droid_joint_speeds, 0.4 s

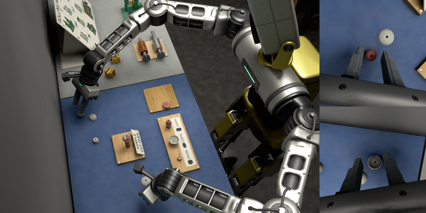R joints 93 32 -109 62 -84 46 10, 666 -216 58, 47 18 -87, 34 -94 -1, 36. L joints 97 52 -109 99 -81 52 -16, 499 178 56, 21 -36 -91, -87 -50 0, 31. Torso joints 404. Base. Camera 587 595 1119, -17 -55 -82, -96 29 0

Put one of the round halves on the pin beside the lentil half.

[-0.01, 0.00, 0.00, -0.02, 0.00, -0.01, -0.02, 0.67, 0.00, 0.00, 0.00, 0.00, 0.00, 0.00, 0.00, 0.71, 0.000, 0.000, 0.000, 0.000]
